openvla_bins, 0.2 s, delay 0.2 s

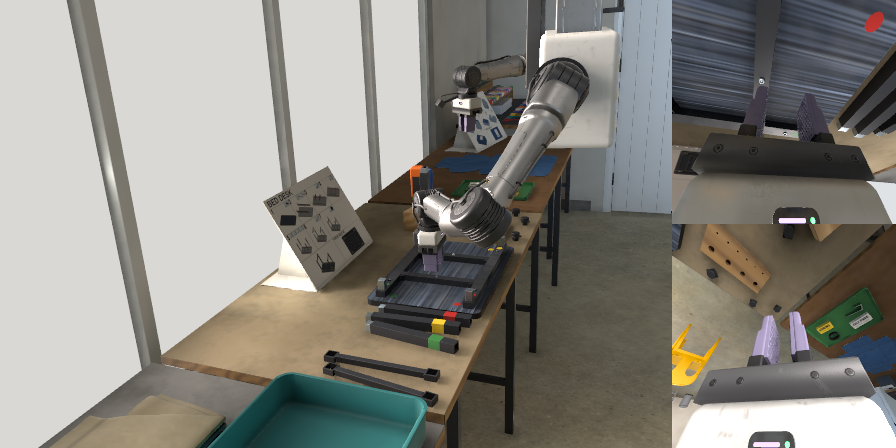R 454 -334 2158, 7 94 32, -46 -25 85, 16. L 267 107 1704, 11 94 33, -40 34 -85, 38. Base. Camera 754, -8 -94 -32

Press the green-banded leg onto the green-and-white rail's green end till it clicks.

128 128 128 128 128 128 44 119 146 90 115 136 102 104 128 128 128
